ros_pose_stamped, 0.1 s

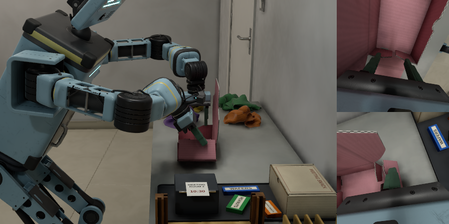R 559 -103 95, 58 1 -81, 3 -100 1, 0. L 531 147 78, 2 -1 -100, -100 -3 -2, 65. Base. Camera 553 -1576 662, -7 95 -30, 100 7 0
right_pose: {position: {x: 0.5592, y: -0.1025, z: 0.0949}, orientation: {x: -0.952, y: -0.013, z: -0.304, w: 0.001}}
right_gripper: {position: 0.0000}
left_pose: {position: {x: 0.5310, y: 0.1474, z: 0.0784}, orientation: {x: -0.717, y: 0.697, z: -0.008, w: 0.003}}
left_gripper: {position: 0.0651}
base: {forward: 0.0000, left: 0.0000, turn_left: 0.000}

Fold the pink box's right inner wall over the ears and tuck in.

right_pose: {position: {x: 0.5590, y: -0.0654, z: 0.1039}, orientation: {x: -0.952, y: -0.014, z: -0.304, w: 0.002}}
right_gripper: {position: 0.0003}
left_pose: {position: {x: 0.5280, y: 0.1486, z: 0.0646}, orientation: {x: -0.717, y: 0.697, z: -0.003, w: 0.002}}
left_gripper: {position: 0.0661}
